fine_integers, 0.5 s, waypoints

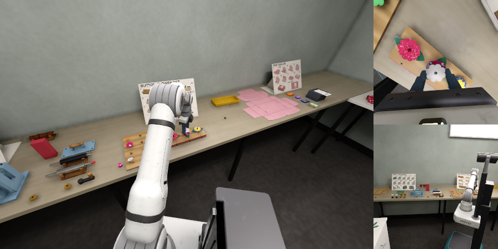R 34 -640 65, 0 0 -100, -24 -97 0, 48. Base. Head -82 39. Camera -65 65 684, 10 -77 -63, -99 -13 0
3438,-63981,6474,-31145,3858,-37,4813,0,0,0,-14394,6834

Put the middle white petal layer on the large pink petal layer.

3455,-63993,5651,-31145,3861,-35,4320,4,0,0,-14386,6834
